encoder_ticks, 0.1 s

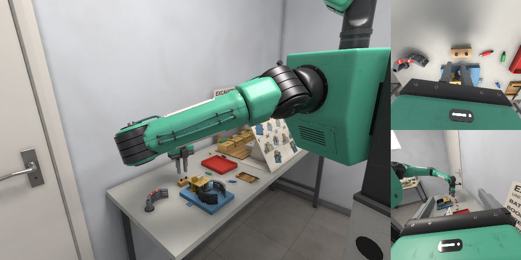R joints 51 45 -34 99 -44 66 -61, 583 -147 435, -7 100 -7, 100 7 5, 110. L joints 44 69 -61 111 -109 83 45, 480 399 85, -3 1 -100, 10 -100 -1, 22. Torso joints 705. Base. Camera -344 689 546, 87 -39 -30, -42 -91 -5
2623,2560,1661,3169,1548,2797,1350,110,2550,2829,1349,3313,804,2997,2566,22,705,0,0,2048

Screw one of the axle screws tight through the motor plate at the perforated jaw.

2622,2560,1661,3169,1548,2797,1348,110,2545,2825,1345,3296,797,2970,2708,22,706,0,0,2048
